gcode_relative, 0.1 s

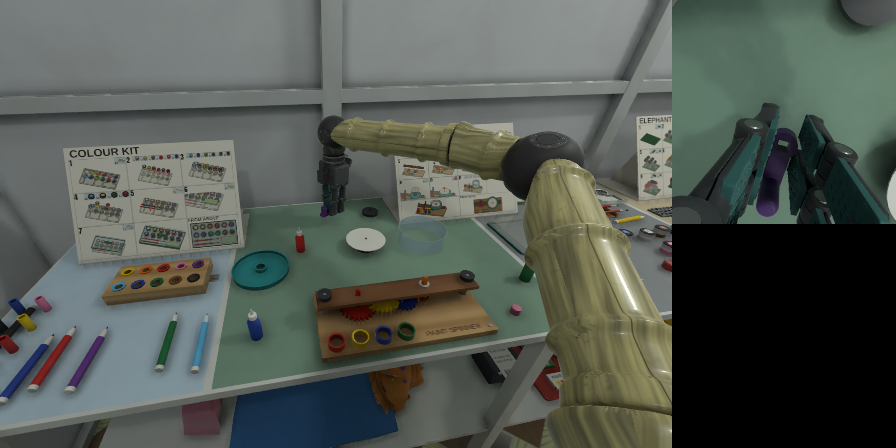R 916 -182 858, 2 0 -100, -90 -43 -1, 19. Base. Camera 137 -19 1305, 82 -18 -54, -21 -98 0

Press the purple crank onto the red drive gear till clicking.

G91 G1 X-25.3 Y1.7 Z3.7 A-0.1 B0.1 C-8.1 S0.0
